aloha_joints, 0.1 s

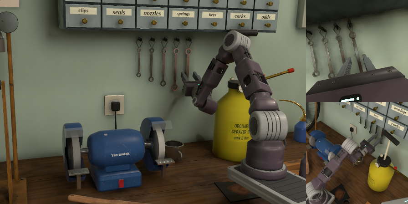R joints 22 48 29 122 7 -97 157, 676 -120 323, 92 -27 30, -28 -96 -1, 42. Camera -569 754 555, 85 -48 -23, -49 -87 3
[0.386, 0.832, 0.500, 2.127, 0.118, -1.695, 2.746, 0.38]

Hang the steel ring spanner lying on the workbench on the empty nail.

[0.390, 0.771, 0.528, 2.264, 0.179, -1.720, 2.752, 0.38]
